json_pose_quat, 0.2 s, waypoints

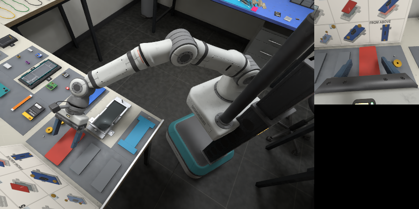R 128 832 58, -39 63 -67, 85 53 0, 88. Base. Camera -217 654 700, 44 -30 -85, -46 -88 7
{"arm": {"position": [0.128, 0.832, 0.058], "rotation": [0.354, -0.441, -0.801, -0.196], "gripper": 0.088}, "base": [0.000, 0.000, 0.000]}

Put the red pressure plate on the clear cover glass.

{"arm": {"position": [0.124, 0.850, 0.042], "rotation": [0.359, -0.440, -0.799, -0.198]}}
